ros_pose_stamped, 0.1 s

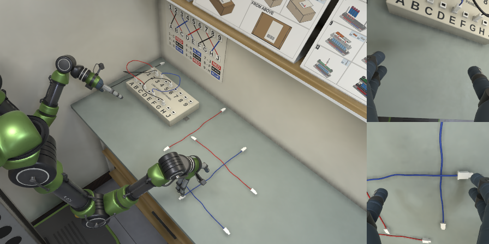R 531 -395 68, 16 0 -99, -99 3 -16, 122, tips 0 -70 145, 12 69 147, -12 69 147. L 529 178 143, 52 -14 -84, 11 -97 23, 122, tips 0 70 146, 12 -69 147, -12 -69 146. Base. Camera 53 -881 1218, 43 49 -76, 75 -66 0
right_pose: {position: {x: 0.5313, y: -0.3948, z: 0.0683}, orientation: {x: -0.695, y: 0.715, z: -0.055, w: 0.056}}
right_gripper: {position: 0.1220}
right_thumb: {thumb_x: 0.0000, thumb_y: -0.0700, thumb_z: 0.1453}
right_index: {index_x: 0.0115, index_y: 0.0691, index_z: 0.1467}
right_middle: {middle_x: -0.0115, middle_y: 0.0691, middle_z: 0.1467}
left_pose: {position: {x: 0.5285, y: 0.1777, z: 0.1426}, orientation: {x: 0.956, y: 0.084, z: 0.264, w: 0.095}}
left_gripper: {position: 0.1221}
left_thumb: {thumb_x: 0.0000, thumb_y: 0.0699, thumb_z: 0.1456}
left_index: {index_x: 0.0115, index_y: -0.0693, index_z: 0.1466}
left_middle: {middle_x: -0.0115, middle_y: -0.0692, middle_z: 0.1465}
base: {forward: 0.0000, left: 0.0000, turn_left: 0.000}

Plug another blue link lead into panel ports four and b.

right_pose: {position: {x: 0.5321, y: -0.3951, z: 0.0514}, orientation: {x: -0.695, y: 0.716, z: -0.048, w: 0.053}}
right_gripper: {position: 0.1214}
right_index: {index_x: 0.0115, index_y: 0.0686, index_z: 0.1465}
right_middle: {middle_x: -0.0115, middle_y: 0.0687, middle_z: 0.1467}
left_pose: {position: {x: 0.5290, y: 0.1778, z: 0.1423}, orientation: {x: 0.956, y: 0.084, z: 0.264, w: 0.095}}
left_gripper: {position: 0.1216}
left_thumb: {thumb_x: 0.0000, thumb_y: 0.0698, thumb_z: 0.1456}
left_index: {index_x: 0.0115, index_y: -0.0686, index_z: 0.1470}
left_middle: {middle_x: -0.0115, middle_y: -0.0693, middle_z: 0.1465}
base: {forward: 0.0000, left: -0.0002, turn_left: 0.000}
